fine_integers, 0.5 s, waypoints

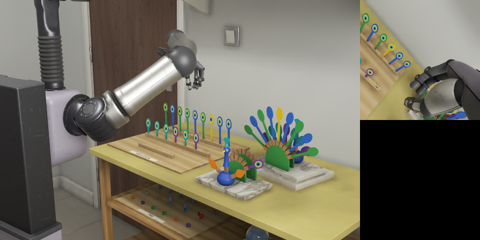R 579 -122 307, -1 2 -100, 98 -17 -1, 14, tips 13 26 105, 20 52 105, 5 53 105, -8 34 55. Base. Camera -810 -1106 660, 77 58 -27, 60 -80 -1
57857,-12214,30661,-23903,-20070,-141,1391,1273,2604,10462,2020,5233,10502,497,5277,10496,-826,3368,5544,0,0,0

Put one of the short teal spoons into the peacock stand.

58051,-11737,22847,-24024,-20185,133,1363,1279,2585,10376,1934,5259,10499,502,5216,10473,-829,3378,5494,-4,-2,4
